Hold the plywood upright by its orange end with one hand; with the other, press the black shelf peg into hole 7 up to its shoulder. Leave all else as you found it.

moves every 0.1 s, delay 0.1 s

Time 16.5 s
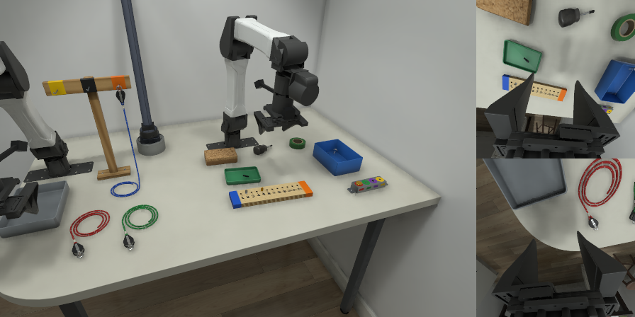C532 R380607364499600504594499533075 L528598447500600500595500531075

hold
L500500500500514500500
L500500500500536500500
L500500501500554500500
L500500500500562500500
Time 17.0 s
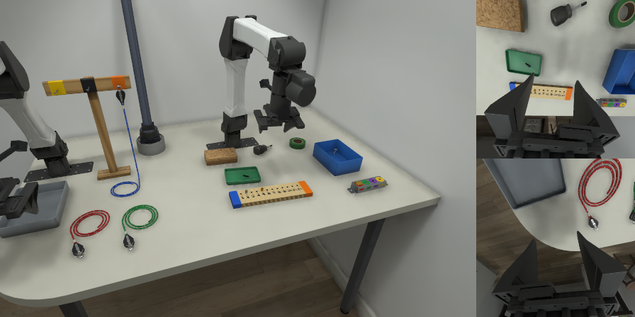C532 R380607364499600504594499533075 L528598447500600501600500504075

L500499500499563500500
L500500500499563500500
L499505491500551500500
L498513475500532500500
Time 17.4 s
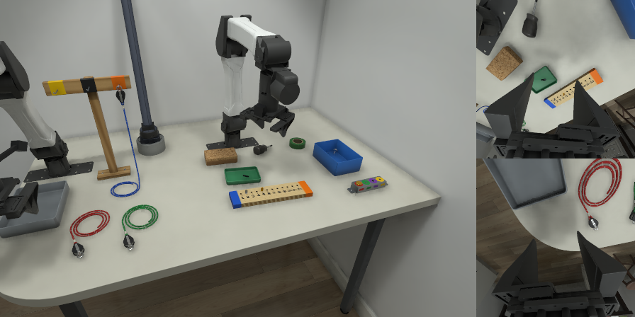C532 R380607364499600504594499533075 L528598447500600500572500431075

L498521460500517500500
L498526451500512500500
L498529446500513500500
L498530446500515499500
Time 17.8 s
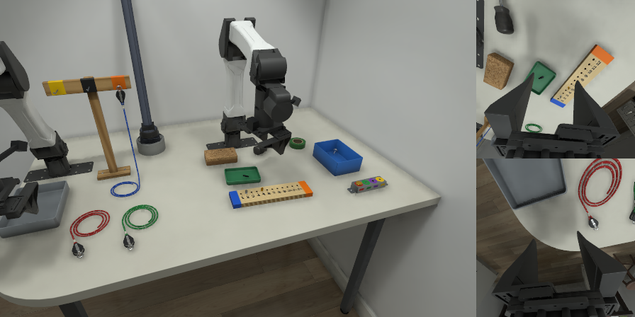C532 R380607364499600504594499533075 L527606432499600500553501415075

L499530452500517499500
L498529461500518500500
L499525472500517500500
L499518484501514500500
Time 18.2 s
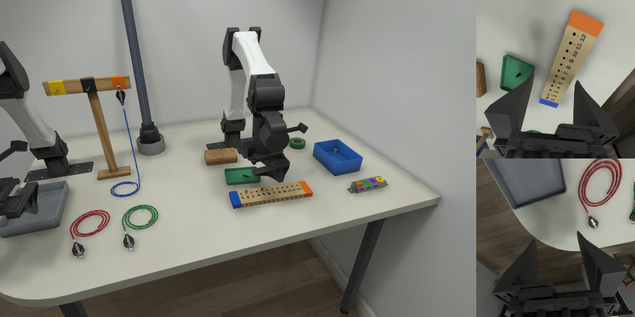C532 R380607364499600504594499533075 L526617415500600499534500406075

L499511492500510500500
hold
hold
L500502500
